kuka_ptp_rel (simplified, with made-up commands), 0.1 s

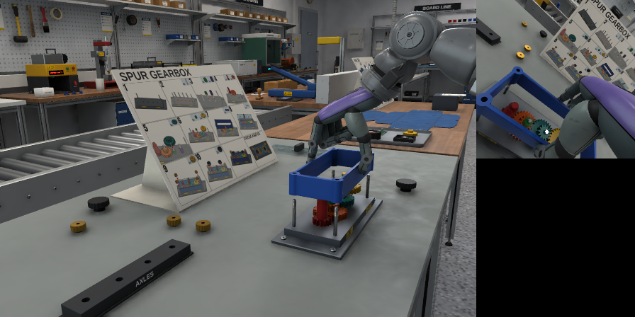R joints -8 111 44 8 -75 -12, 633 120 956, 0 0 -100, 94 34 0, 45, tips 15 3 122, 15 93 122, 7 32 70, -8 29 64, -17 31 56. Torso joints 467. Base. Camera 218 649 1137, 77 -59 -25, -61 -79 -2

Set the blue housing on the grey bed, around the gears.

PTP_REL {A1 0.01, A2 -0.17, A3 -0.8, A4 0.01, A5 0.16, A6 -0.03}
GRIP(29.5)
